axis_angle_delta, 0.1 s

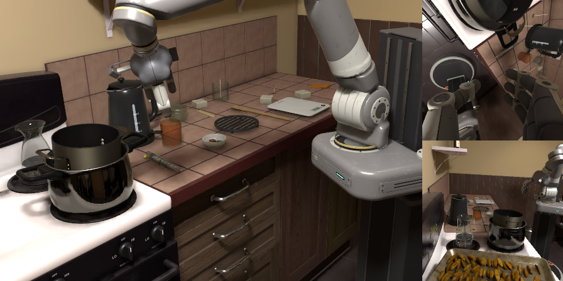R 558 -129 1216, -24 -46 -85, -3 -87 48, 50, tips 0 -38 176, 30 35 178, 0 35 178, -30 36 178. Base. Camera 776 1063 1575, -26 -89 -37, -96 29 -5

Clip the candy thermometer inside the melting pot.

position: -3.8 -0.8 0.6; rotation: 0.41 0.38 -0.83 9.6; gripper: 5.0; thumb: 0.0 0.0 0.0; index: 0.0 0.0 0.0; middle: 0.0 0.0 0.0; ring: 0.0 0.0 0.0
base: 0.0 0.0 0.0
